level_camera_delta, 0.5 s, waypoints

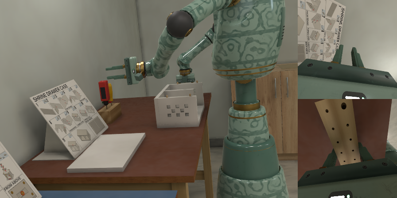R 190 450 2177, 1 100 1, 97 -1 -24, 60. L -188 185 1488, -100 1 7, -1 -100 0, 26. Base. Camera 1297, -2 21 98, 99 11 0

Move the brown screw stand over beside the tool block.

R460343622500551499490 L500500500500500500500 B500500500
